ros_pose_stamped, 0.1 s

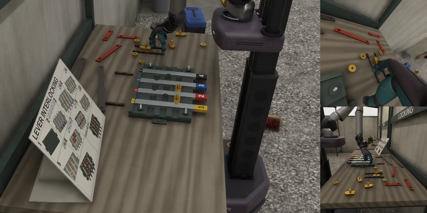R 399 -102 85, -2 0 -100, 57 -82 -1, 68, tips 15 5 125, 24 88 125, 6 88 125, -10 40 66, -21 39 59. Base. Camera 412 1510 951, -2 -80 -60, -100 -1 5
pose: {position: {x: 0.3994, y: -0.1025, z: 0.0851}, orientation: {x: -0.955, y: -0.297, z: 0.008, w: 0.002}}
gripper: {position: 0.0684}
thumb: {thumb_x: 0.0150, thumb_y: 0.0049, thumb_z: 0.1245}
index: {index_x: 0.0236, index_y: 0.0884, index_z: 0.1251}
middle: {middle_x: 0.0062, middle_y: 0.0883, middle_z: 0.1251}
ring: {ring_x: -0.0099, ring_y: 0.0403, ring_z: 0.0659}
little: {little_x: -0.0215, little_y: 0.0387, little_z: 0.0592}
base: {forward: 0.0000, left: 0.0000, turn_left: 0.000}

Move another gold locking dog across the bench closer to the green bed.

pose: {position: {x: 0.4089, y: -0.1124, z: 0.0860}, orientation: {x: -0.985, y: -0.170, z: 0.004, w: -0.001}}
gripper: {position: 0.0683}
thumb: {thumb_x: 0.0149, thumb_y: 0.0050, thumb_z: 0.1245}
index: {index_x: 0.0236, index_y: 0.0888, index_z: 0.1251}
middle: {middle_x: 0.0062, middle_y: 0.0881, middle_z: 0.1251}
ring: {ring_x: -0.0099, ring_y: 0.0403, ring_z: 0.0654}
little: {little_x: -0.0213, little_y: 0.0389, little_z: 0.0591}
base: {forward: 0.0004, left: -0.0004, turn_left: 0.002}
